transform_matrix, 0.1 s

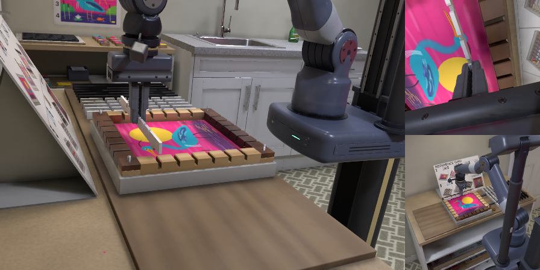R 589 143 97, 0 -1 -100, 100 6 0, 4. Base. Camera 740 858 329, -35 -87 -34, -94 34 9
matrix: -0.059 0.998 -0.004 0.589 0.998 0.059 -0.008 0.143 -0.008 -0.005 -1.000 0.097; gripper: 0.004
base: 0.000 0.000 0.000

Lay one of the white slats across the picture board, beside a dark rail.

matrix: -0.068 0.998 -0.005 0.589 0.998 0.068 -0.009 0.143 -0.008 -0.006 -1.000 0.095; gripper: 0.000
